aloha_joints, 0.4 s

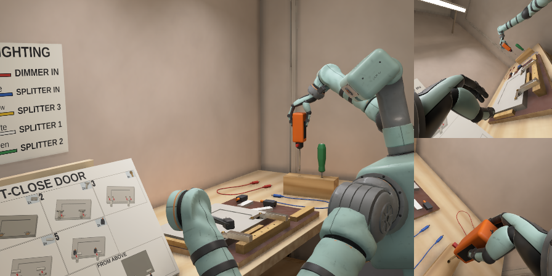R joints 95 86 -47 54 129 -102 20, 592 -511 269, 0 9 -100, 99 13 2, 36, tips 14 14 105, 19 62 105, 3 63 105. L joints 17 48 33 124 126 -83 -2, 445 287 148, 39 -51 -77, -47 61 -64, 22, tips 13 -22 104, 18 -56 105, 4 -57 106. Torso joints 163. Base. Camera -233 1136 490, 60 -79 -15, -80 -60 -2
[0.290, 0.840, 0.579, 2.171, 2.201, -1.442, -0.041, 0.27, 0.013, -0.022, 0.104, 0.018, -0.056, 0.105, 0.004, -0.057, 0.106, 1.661, 1.499, -0.823, 0.949, 2.249, -1.774, 0.357, 0.44, 0.014, 0.014, 0.105, 0.019, 0.062, 0.105, 0.003, 0.063, 0.105, 0.163, 0.000, 0.000, 0.000]

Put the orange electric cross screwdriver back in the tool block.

[0.288, 0.840, 0.580, 2.171, 2.202, -1.442, -0.042, 0.27, 0.013, -0.022, 0.105, 0.018, -0.056, 0.105, 0.004, -0.057, 0.106, 1.635, 1.497, -0.816, 0.928, 2.238, -1.751, 0.317, 0.26, 0.018, 0.050, 0.092, 0.017, 0.039, 0.098, 0.004, 0.049, 0.101, 0.163, 0.000, 0.000, 0.000]
